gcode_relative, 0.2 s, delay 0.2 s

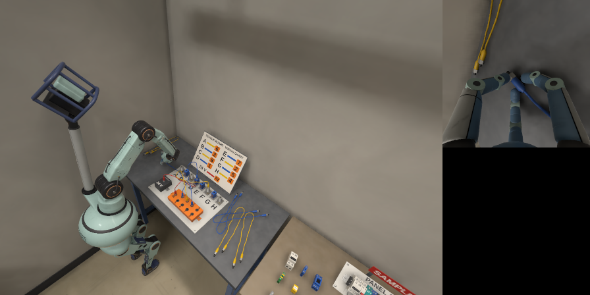R 445 170 12, 6 70 -71, -8 -70 -71, 24, tips 0 -21 147, 18 8 146, -18 8 146. Base. Camera -207 -948 1191, 60 48 -64, 67 -74 7

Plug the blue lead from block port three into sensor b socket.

G91 G1 X0.0 Y0.0 Z0.0 A0.0 B0.0 C0.0 S3.3
M100 (thumb) 0.0 -4.1 0.0
M100 (index) -17.1 -10.9 -7.0
M100 (middle) 16.3 -10.1 -6.9
